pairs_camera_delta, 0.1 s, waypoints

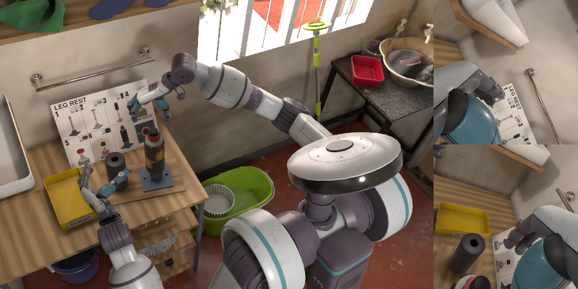R -247 -102 1601, -7 65 76, -100 -4 -6, 99, tips 22 -2 153, 30 117 155, 6 118 154. L -360 86 1402, 22 -72 66, 96 6 -26, 119, tips 21 14 152, 30 -130 154, 6 -130 154. Base. Camera 2348, 8 -64 -76

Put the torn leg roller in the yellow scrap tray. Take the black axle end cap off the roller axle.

R: position x=+0 y=+0 z=-1 rotation rx=+0.8 ry=-0.7 rz=+0.5 grip=-10 thumb thumb_x=+0 thumb_y=+4 thumb_z=+0 index index_x=+0 index_y=-2 index_z=+0 middle middle_x=+0 middle_y=-2 middle_z=+0 | L: position x=+27 y=-48 z=+15 rotation rx=-0.9 ry=-2.8 rz=+0.3 thumb thumb_x=+0 thumb_y=+0 thumb_z=+0 index index_x=+0 index_y=+0 index_z=+0 middle middle_x=+0 middle_y=+0 middle_z=+0 | base forward=+0 left=+0 turn_left=+0.0
